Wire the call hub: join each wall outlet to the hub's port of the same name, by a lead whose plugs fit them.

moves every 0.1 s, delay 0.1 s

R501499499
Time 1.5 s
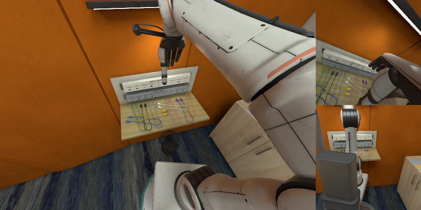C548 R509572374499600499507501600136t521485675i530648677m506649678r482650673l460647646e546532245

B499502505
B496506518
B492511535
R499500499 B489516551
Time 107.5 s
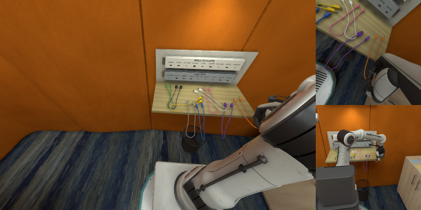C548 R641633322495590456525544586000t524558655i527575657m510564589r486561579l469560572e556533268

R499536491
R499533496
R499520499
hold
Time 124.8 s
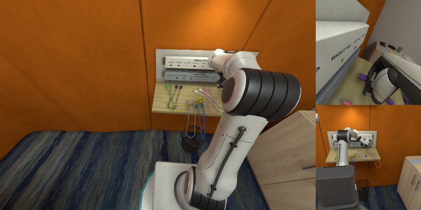C548 R621623402510598519599493486000t525555654i527576656m509563595r486559585l469558577e551539293

R502499515501502501500
R501499511l501500500
R501500507501501500500m500500502r500500501l500499501
R500499505
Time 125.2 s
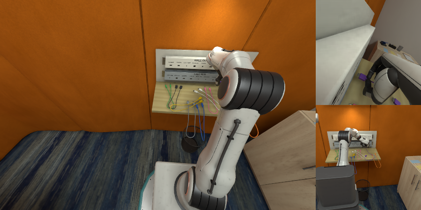C548 R621624409509598520598494483000t525555654i527576656m510563593r486559583l469558575e553542299

R501499505m500500501
R501498504m500500499r500500499l501500499
R500498503
R500498501502500500500m500500498r500501499l501501499
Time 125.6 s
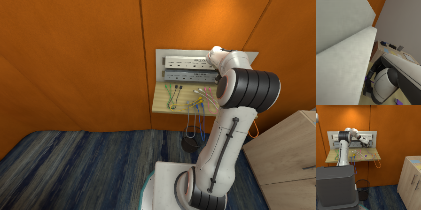C548 R622624411509597520598494482000t524555654i527576656m510563594r486559583l469558575e553543301

R500497500504500500500
R500496500504499499500m499500500
R499496500504500499500m499500501r500500501l500499501
R499497502m500500502r500499502l500499502
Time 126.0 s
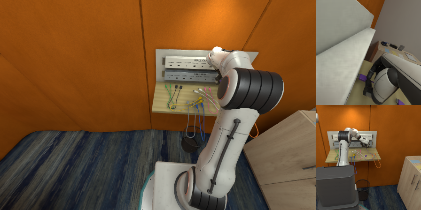C548 R622623412510596525598494482000t523555654i527575656m509563593r486560583l470558575e553542300

R500498503501500500500t502504498m500500502
Ri501495498
Rt502505498r499500499l501500500
Rt502506498m500500499l501500499
Rt502506497i501494497r500501498
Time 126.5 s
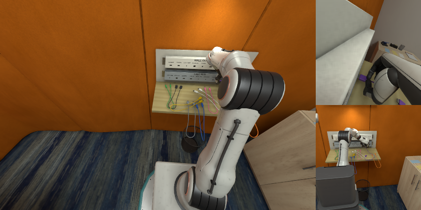C548 R622622413510596526598495482000t523555654i527575656m509562595r486559584l469557577e553542299

Rt502507497i501493497l500501499
R500499503t502508496i501492496r500501500
R500499505m500500501r500500501l501500501
R500500507t503509496i502491496
R500500509t503510495i502490495
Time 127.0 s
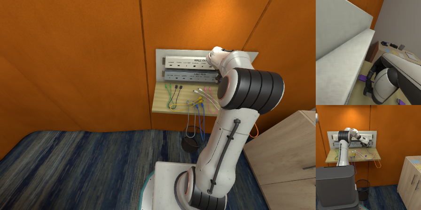C548 R622622413510596526598495482000t523555654i526575657m509562594r486560584l469558576e553542300

R500499509
R500498511
R500498512t504512494i503488493
R501500511
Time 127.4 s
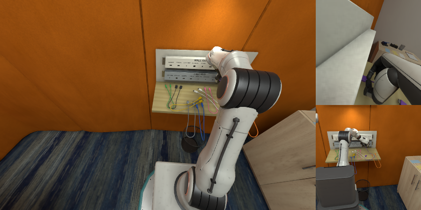C548 R622622415510596527598495482000t522555654i526575657m509562594r486560584l470558576e553543302

Rt503513494i502487493m500500499r499500499l500500499
hold
Rt503514493i501486492m500501498r500500498
hold
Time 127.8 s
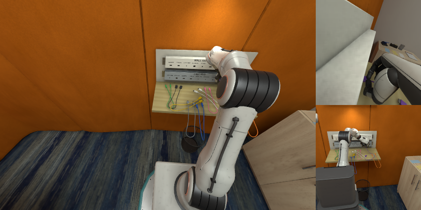C548 R622622415510596527598495481000t523555654i527575657m509562594r486559584l469558576e553543302

R500500510t504515493r500501499l500500499
R500500505t503510495i501491495m500499502r500500502l501500501
R500500499t503501498i500501498m500499507r500497505l501498506
R501500497t502494500i499509500m500501507r500498509l500499505
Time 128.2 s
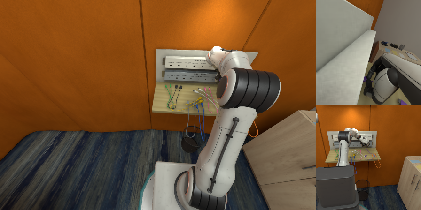C548 R622622415510596527598495481000t522555655i526575657m509563593r486560583l469558575e553543301

R500499497t502493500i499510500m500500506l500499503
R500499497t501493501i499508501m500500503r500501505l500500502
R500498497t501495501m499500503r500500503l501500502
R500495496t500499501i500500501m499500503l501500502
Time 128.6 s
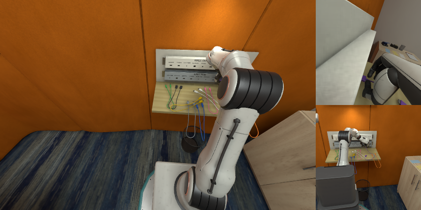C548 R622622413510596527598494482004t524549654i526585656m509562601r486558592l469556581e553542300

R499490494t500501500m500500503l501500502
R499487492i500499500l500500502
R498486489m500500502l500499502
R493491482502503499500
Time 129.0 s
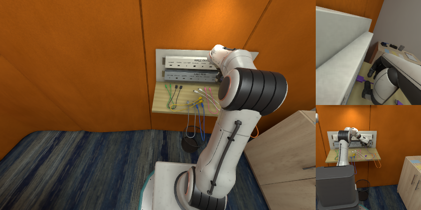C548 R622619412510596527598494482005t525548655i526585657m509562604r486557594l470556584e552541297

R487498475504506498500
R480502469506508497500
R474506468507510497500
R467513483507511497500
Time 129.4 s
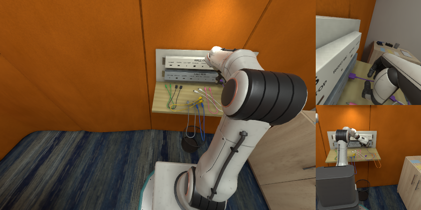C548 R618617404514594530597493476004t525548655i526585657m509562605r486557594l469555585e548536288

R463520504507511497500
R465524518506510497500
R469523523505508498500
R476518521504506498500
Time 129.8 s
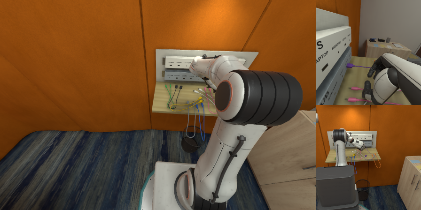C548 R603624401526589538590492458004t525548655i526585657m509562605r486557594l469555585e544537289

R482513516503504499500
R491507508
hold
hold
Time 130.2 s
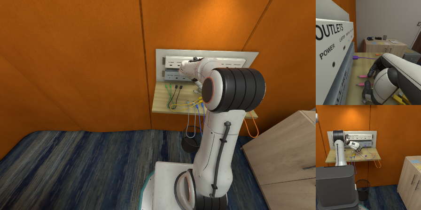C548 R595630408531586540587491451004t525548655i526585657m509562605r486557594l469555585e542541299

hold
R500505500502504506500
R500510501503507511500
R500511500503506510500
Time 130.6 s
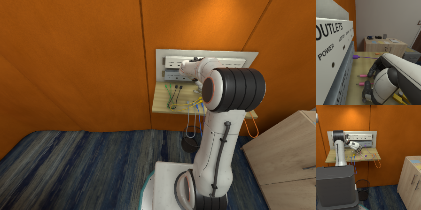C548 R595631409530587540587493451004t525548655i526585657m509562605r486557594l469555585e542541299

R500509499502504506500
R500508499501502503500
R500507500
R500506499
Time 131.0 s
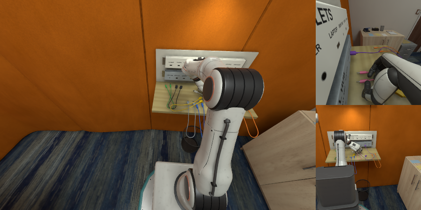C548 R595636409522588542582506444004t525549654i526585657m509562605r486557594l469555585e543542301

R500505498t498499501
Rt498503501i500495501
hold
Rt498504500i500495500
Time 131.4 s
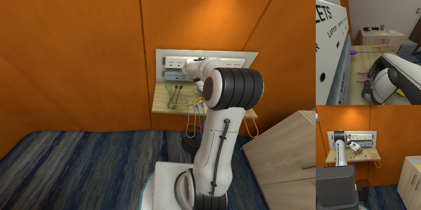C548 R595636410522588542582506444002t526550654i526584657m509562605r486557594l469555585e544542301

Rt498504500i500495500
Ri501495500
Rt498499500i500499500
Rt498503498i500496498m500500498r500500498l501501498
